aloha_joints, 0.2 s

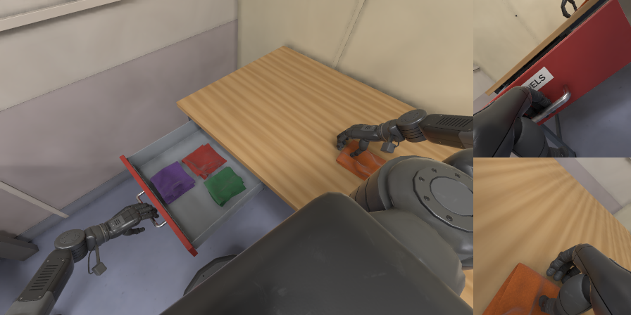R joints 91 111 -130 82 146 -32 -80, 195 -644 816, -1 0 -100, 98 17 -1, 32, tips 15 23 125, 21 70 125, 4 70 125, -13 71 122, -28 73 109. L joints 29 27 -53 56 119 -52 -105, 423 92 673, 6 -42 -91, -13 90 -42, 56, tips 15 -11 124, 21 -82 126, 4 -82 125, -13 -83 122, -28 -85 109. Torso joints 336. Base. Head -34 54. Camera 55 -41 1417, 47 -33 -82, -56 -83 1
[0.512, 0.471, -0.934, 0.978, 2.085, -0.903, -1.829, 0.59, 0.015, -0.011, 0.124, 0.021, -0.082, 0.126, 0.004, -0.082, 0.125, -0.013, -0.083, 0.122, -0.028, -0.085, 0.109, 1.594, 1.944, -2.274, 1.425, 2.543, -0.550, -1.405, 0.33, 0.015, 0.023, 0.125, 0.021, 0.070, 0.125, 0.004, 0.070, 0.125, -0.013, 0.071, 0.122, -0.028, 0.073, 0.109, 0.336, 0.000, 0.000, 0.000, -0.600, 0.950]

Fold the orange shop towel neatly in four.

[0.513, 0.471, -0.934, 0.980, 2.085, -0.902, -1.828, 0.59, 0.015, -0.011, 0.124, 0.021, -0.082, 0.126, 0.004, -0.082, 0.125, -0.013, -0.082, 0.122, -0.028, -0.085, 0.109, 1.608, 1.950, -2.287, 1.428, 2.548, -0.543, -1.419, 0.31, 0.015, 0.026, 0.125, 0.021, 0.070, 0.126, 0.004, 0.070, 0.125, -0.013, 0.066, 0.122, -0.028, 0.069, 0.109, 0.336, 0.000, 0.000, 0.000, -0.600, 0.950]
